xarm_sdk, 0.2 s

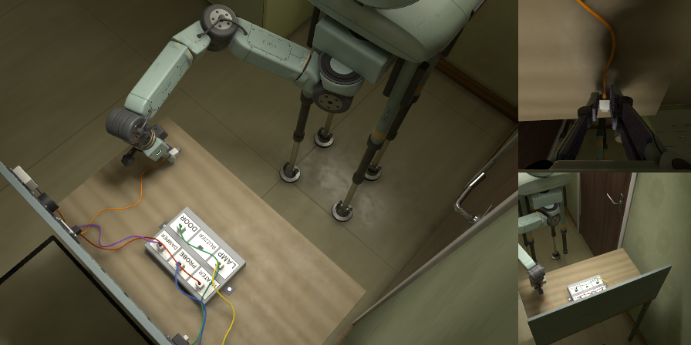R 648 -258 39, -31 5 -95, -16 -99 0, 17. Camera 1004 316 1250, -35 -25 -90, -63 77 3
arm.set_servo_cartesian([647.5, -258.5, 39.2, -179.8, 18.1, -9.0])
arm.set_gripper_position(120)

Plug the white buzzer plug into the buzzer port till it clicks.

arm.set_servo_cartesian([649.0, -243.2, 68.0, -179.5, 10.4, -8.7])
arm.set_gripper_position(1)
